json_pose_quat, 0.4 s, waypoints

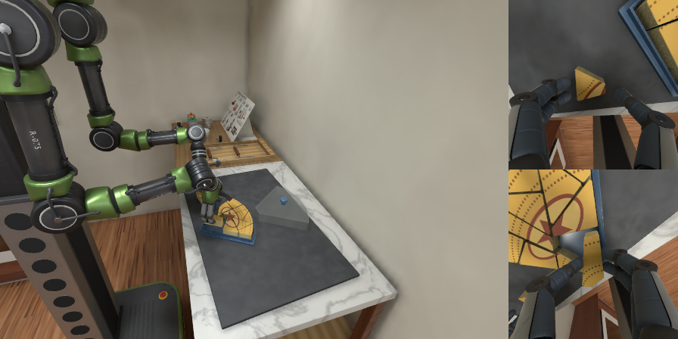R 419 -106 970, 0 0 -100, -58 -81 0, 23, tips 0 -21 145, 12 18 146, -12 20 146. L 414 106 956, 6 -1 -100, -13 -99 1, 65, tips 0 42 145, 12 -40 147, -12 -40 146. Base. Camera 323 -819 1585, 28 82 -50, 95 -31 4
{"right": {"position": [0.419, -0.106, 0.970], "rotation": [0.001, -0.952, 0.305, 0.002], "gripper": 0.023, "thumb": [0.000, -0.021, 0.145], "index": [0.012, 0.018, 0.146], "middle": [-0.012, 0.020, 0.146]}, "left": {"position": [0.414, 0.106, 0.956], "rotation": [0.005, 0.997, -0.065, 0.029], "gripper": 0.065, "thumb": [0.000, 0.042, 0.145], "index": [0.012, -0.040, 0.147], "middle": [-0.012, -0.040, 0.146]}, "base": [0.000, 0.000, 0.000]}

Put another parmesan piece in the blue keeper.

{"right": {"position": [0.419, -0.106, 0.971], "rotation": [0.001, -0.950, 0.311, 0.003], "gripper": 0.009, "thumb": [0.000, -0.013, 0.142], "index": [0.012, 0.012, 0.144], "middle": [-0.012, 0.013, 0.144]}, "left": {"position": [0.412, 0.111, 0.954], "rotation": [0.000, 1.000, -0.010, 0.000], "thumb": [0.000, 0.041, 0.145]}}
